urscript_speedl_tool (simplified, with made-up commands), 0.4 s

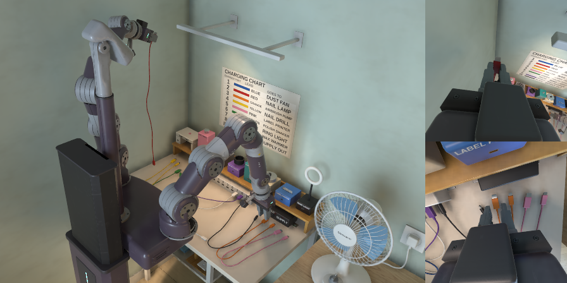R 263 1109 1289, 20 97 16, 66 -1 -75, 23. L -225 480 1616, 39 42 82, 87 11 -47, 15. Base. Camera 1154, 2 51 86, 100 -4 0

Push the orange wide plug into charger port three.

right: speedl(in_tool([-0.011, 0.004, 0.060, 0.03, -0.01, -0.02]), a=5)
right: rq_move(193)
left: speedl(in_tool([0.000, 0.001, 0.001, 0.00, 0.00, 0.00]), a=5)
left: rq_move(255)
set_base([0.000, 0.000, 0.000])
